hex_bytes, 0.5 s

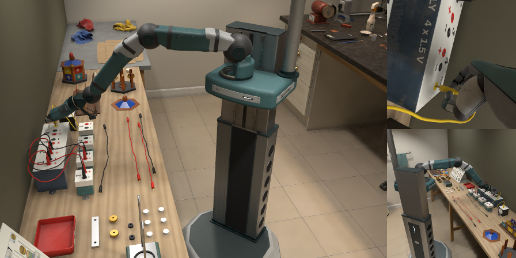R -609 817 1470, -59 59 56, -69 0 -72, 0, tips 19 35 106, 19 54 109, 6 46 63. Base. Camera 947, 1 50 86, 100 -1 0

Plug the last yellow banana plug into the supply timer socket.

8607F483B800800800FFF800800800800800800800800800800800800
